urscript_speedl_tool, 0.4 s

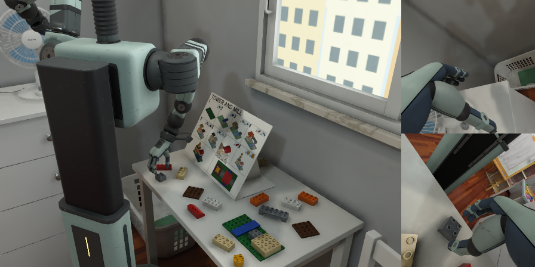R -168 743 1232, 0 100 0, -75 0 -66, 47, tips 12 10 105, 20 69 106, 5 69 106, -8 34 55. L -564 325 1426, 0 100 0, -41 0 -91, 81, tips 13 10 103, 18 -89 104, 3 -90 105, -11 -90 102. Base. Camera 792, -1 43 90, 100 1 0

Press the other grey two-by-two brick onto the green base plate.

speedl(in_tool([0.014, 0.011, 0.059, 0.00, 0.00, -0.04]), a=5) # right
rq_move(119) # right
set_thumb([0.000, 0.000, 0.000]) # right
set_index([0.000, 0.000, 0.000]) # right
set_middle([0.000, 0.002, 0.000]) # right
set_ring([0.000, 0.000, 0.000]) # right
speedl(in_tool([0.000, 0.000, 0.000, 0.00, 0.00, 0.00]), a=5) # left
rq_move(0) # left
set_thumb([0.000, 0.000, 0.000]) # left
set_index([0.000, 0.000, 0.000]) # left
set_middle([0.000, 0.000, 0.000]) # left
set_ring([0.000, 0.000, 0.000]) # left
set_base([0.000, 0.000, 0.000])
